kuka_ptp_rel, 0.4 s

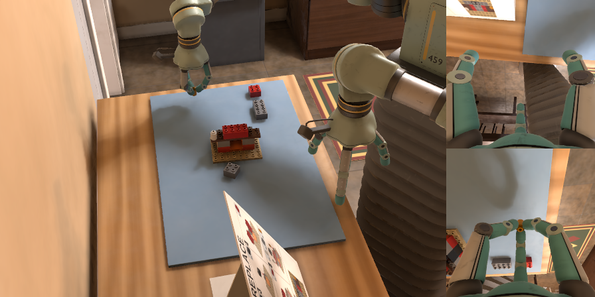R joints 71 88 -84 89 -118 91 -45, 357 -609 61, 0 -1 -100, -94 -34 0, 9, tips 0 -13 144, 10 6 144, -11 6 144. L joints 100 12 -85 90 -121 120 -52, 482 -2 245, 0 0 -100, 0 -100 0, 142, tips 0 82 147, 71 -41 147, -71 -41 147. Torso joints 392. Base. Camera 1209 457 1066, -49 -55 -67, -72 69 -4

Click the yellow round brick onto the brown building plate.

R: PTP_REL {A1 0.60, A2 -1.97, A3 3.03, A4 16.52, A5 -5.55, A6 6.17, A7 15.95}
R: GRIP(17.3)
L: PTP_REL {A1 0.01, A2 -0.07, A3 -0.02, A4 -0.08, A5 0.00, A6 0.01, A7 -0.01}
